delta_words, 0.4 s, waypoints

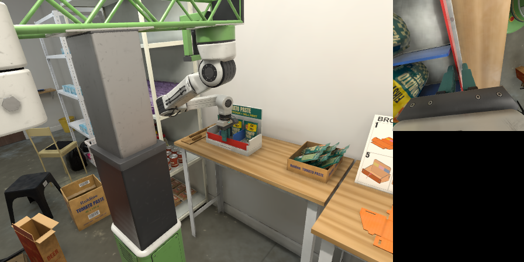R 126 564 1220, -1 100 1, -72 0 -70, 20. Base. Camera 631, -3 38 92, 100 9 0

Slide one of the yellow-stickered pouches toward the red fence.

R left 18 up 112 away 73 tipaway 6 tipright 7 B500500500
